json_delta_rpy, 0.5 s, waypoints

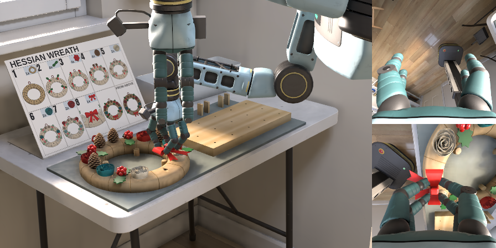R 431 -275 106, 2 -2 -100, 69 -72 3, 11, tips 19 -13 129, 19 15 130, -19 15 130, -19 -14 130. L 428 307 442, 0 0 -100, 0 -100 0, 112, tips 19 66 131, 19 -66 131, -19 -66 131, -19 66 131. Base. Camera 448 1182 754, -4 -93 -37, -100 5 -1

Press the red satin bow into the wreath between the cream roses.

{"right": {"position": {"x": 8.1, "y": 8.5, "z": -27.8}, "rotation": {"roll": -0.1, "pitch": -0.4, "yaw": 0.5}, "grip": 0.00, "thumb": {"thumb_x": 0.6, "thumb_y": 26.1, "thumb_z": -15.9}, "index": {"index_x": 0.0, "index_y": -42.4, "index_z": -33.0}, "middle": {"middle_x": 0.0, "middle_y": -43.0, "middle_z": -34.0}, "ring": {"ring_x": 0.0, "ring_y": 40.2, "ring_z": -31.0}}, "left": {"position": {"x": -0.4, "y": 0.0, "z": 0.1}, "rotation": {"roll": 0.1, "pitch": 0.1, "yaw": 0.0}}, "base": {"forward": 0.2, "left": -0.2, "turn_left": 0.0}}
